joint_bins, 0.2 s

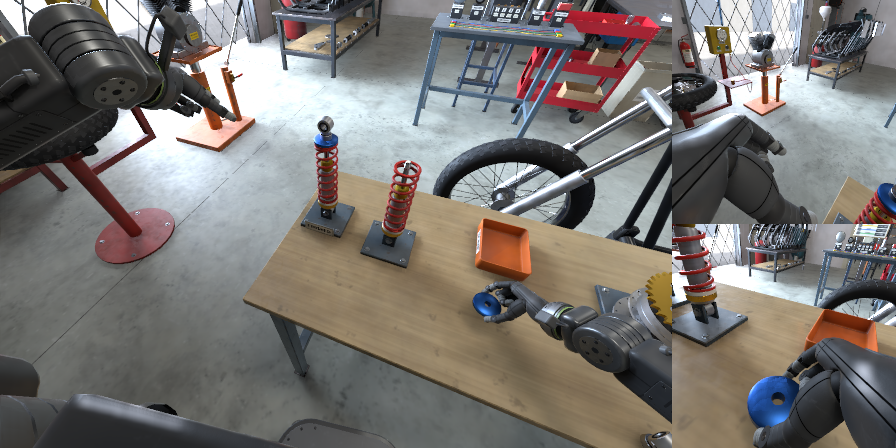R joints 0 70 -28 114 59 -25 49, 447 -260 57, 4 57 -82, 100 -7 0, 36, tips 13 5 104, 12 70 105, 5 37 55, -8 35 49, -18 34 45. L joints 95 76 -73 122 59 -75 111, 538 301 401, 52 -45 -73, -66 -75 0, 43, tips 13 0 104, 13 -75 107, 5 -36 62, -8 -34 55, -18 -33 50. Torso joints 746. Base. Camera 129 15 614, 65 13 -75, 20 -98 0

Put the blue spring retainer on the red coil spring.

145 127 135 142 128 101 143 67 128 128 128 128 128 128 128 128 128 128 128 128 128 128 128 128 128 128 128 128 128 128 137 128 128 128 128 128 128 128 128 128 128 128 128 128 128 128 128 128 128 128
